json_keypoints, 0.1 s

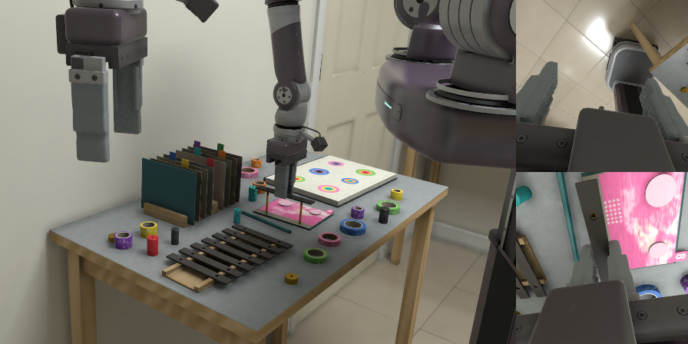R 294 -319 71, 0 0 -100, -49 -87 0, 17. L 466 339 361, 0 0 -100, 0 -100 0, 94. Base. Camera 284 873 515, 6 -95 -32, -99 -8 6
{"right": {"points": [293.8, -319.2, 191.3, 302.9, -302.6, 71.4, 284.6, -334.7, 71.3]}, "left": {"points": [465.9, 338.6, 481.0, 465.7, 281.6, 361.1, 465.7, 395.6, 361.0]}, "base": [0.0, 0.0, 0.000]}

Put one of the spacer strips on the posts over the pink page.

{"right": {"points": [292.7, -318.6, 188.6, 297.7, -309.4, 68.6, 287.8, -326.7, 68.6]}, "left": {"points": [466.0, 338.8, 480.9, 465.9, 281.7, 360.9, 465.9, 395.7, 360.9]}}
